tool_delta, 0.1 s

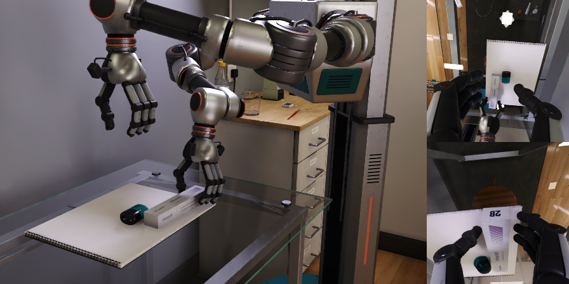R -45 479 1195, -14 97 -21, 85 1 -53, 57, tips 0 -39 145, 23 42 146, 0 36 146, -23 36 146. L -182 249 1003, 0 100 -5, -86 3 51, 58, tips 0 38 145, 23 -37 147, 0 -37 147, -23 -36 147. Base. Camera 513, 0 27 96, 100 -1 0

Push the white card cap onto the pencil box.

R501500495500500500501t500500500i500500499m500500500r500500500 L500500500500500500501t500501500i500500500m500500500r500500500 B500500500
